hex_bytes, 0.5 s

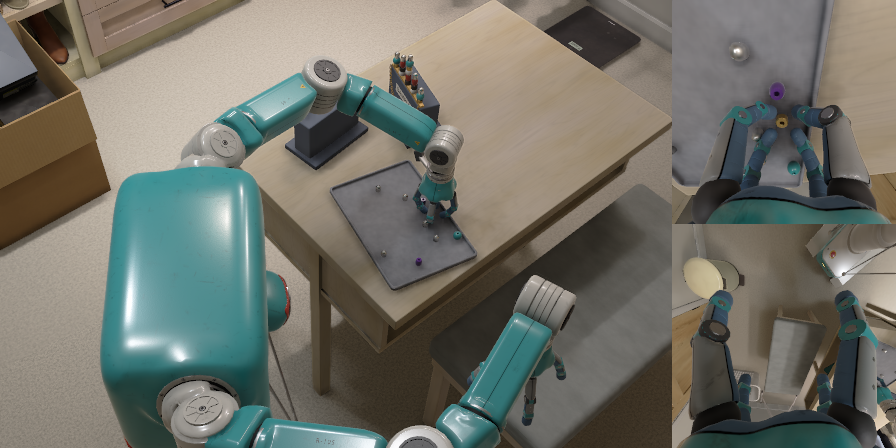R 303 1213 640, 0 100 0, -8 0 100, 126, tips 0 -73 123, 72 0 123, 0 72 123, -72 0 123. L 239 1495 1212, 0 100 -1, 32 1 95, 27, tips 0 20 123, 20 0 123, 0 -20 123, -20 0 123. Base. Camera 1514, 1 79 62, 100 -1 0

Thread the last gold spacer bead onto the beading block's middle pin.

80080080080080080000080080080080080080080080080080080080082C7E8808800800800DDD8007B37FD7BC8007FE8008407FB8448007FE800800800
